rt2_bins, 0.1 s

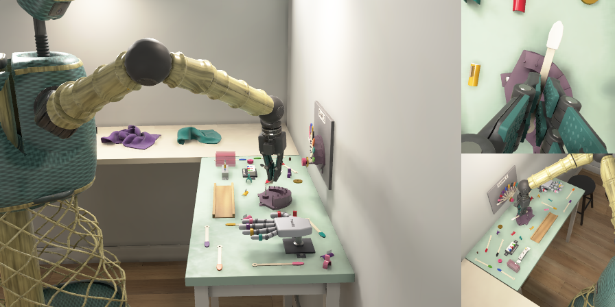R 713 -474 86, 12 12 -99, 73 -69 0, 8. Camera -6 -1924 677, 35 89 -31, 93 -37 -2

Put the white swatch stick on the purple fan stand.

0 126 130 127 128 128 128 243
